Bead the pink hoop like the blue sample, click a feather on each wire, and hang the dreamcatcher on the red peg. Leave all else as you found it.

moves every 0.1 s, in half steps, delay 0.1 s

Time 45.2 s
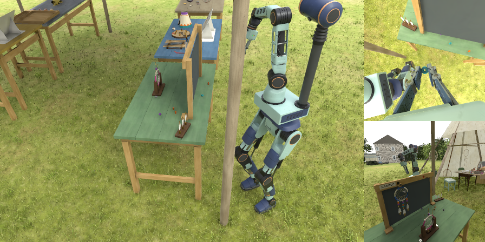C538 R595718720468594488464500593021e628630644

B497466501
B497465500
B497464500
B497464500
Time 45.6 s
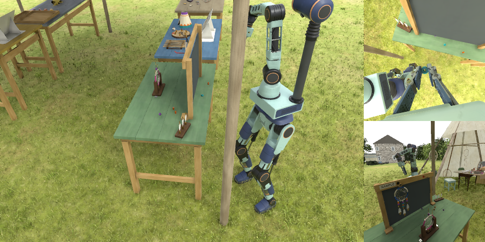C538 R590718735468594488464500593021e623630659

B497462501
B496461501
B496460500
B496461500
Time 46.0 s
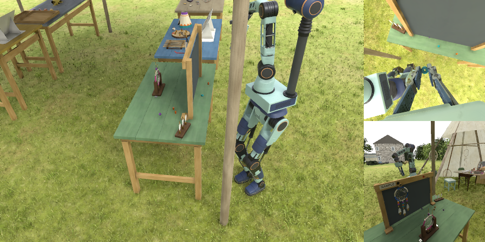C538 R584718751468594488464500593021e618630675

B497460500
B497460500
B496461500
B496461501
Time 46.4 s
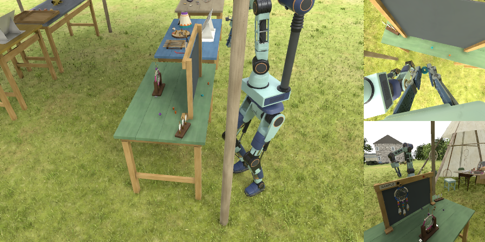C538 R579718767468594488464500593021e613630692

B496461501
B497461501
B497462500
B497463500
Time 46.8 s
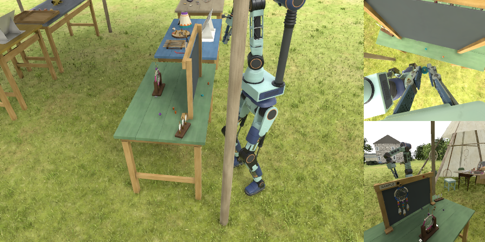C538 R573718783468594488464500593021e607630708

B497464500
B497465500
B497466500
B497469501
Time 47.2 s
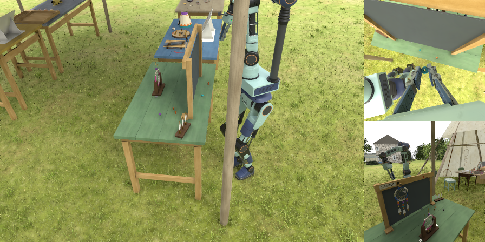C538 R569718798468594488464500593021e602630722

B497470501
B497472500
B497473500
B498475500
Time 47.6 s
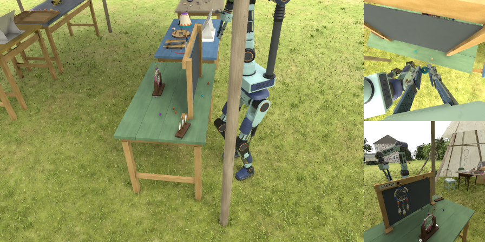C538 R565718810468594488464500593021e599630734

B498478500
B498480500
B498482501
B499485501
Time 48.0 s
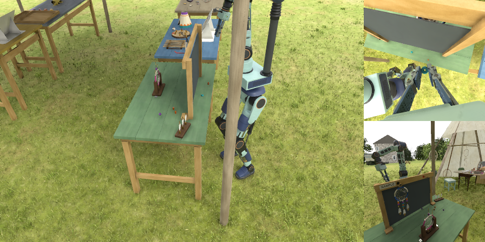C538 R562718819468594488464500593021e596630743

B499487500
B499489500
B499492500
B500495500
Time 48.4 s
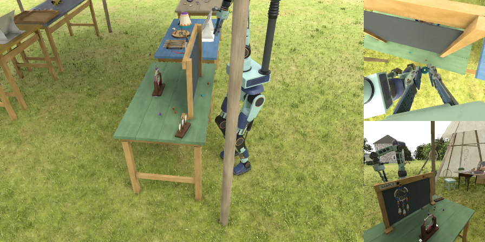C538 R560718823468594488463500593021e594630748

hold
hold
hold
R475472493500504500500
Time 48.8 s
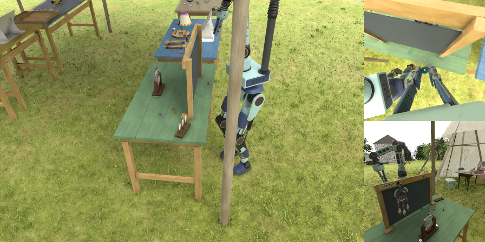C538 R560718824468594488463500593021e594630748

R449444489500506500500
R433428485500508500500
R425424484500508502500
R423426482500508502500
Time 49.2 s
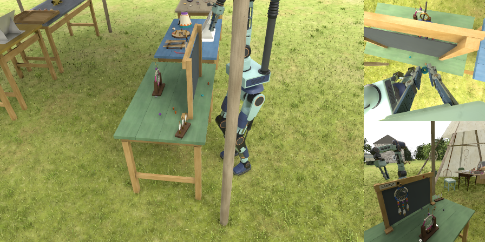C538 R547704821468594490469499595021e602629747

R419432482498510502500
R411454481498510502500
R402476478498508502500
R394490477500508502500
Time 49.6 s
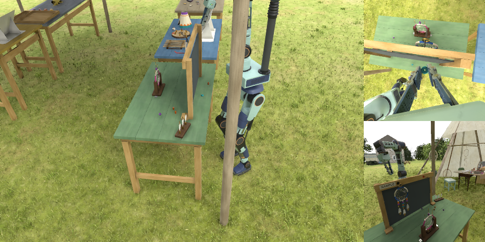C538 R528693816468594492475500597021e595630746

R394498477500510502500
R394502477500510502500
R392502477500510502500
R394500477500510502500
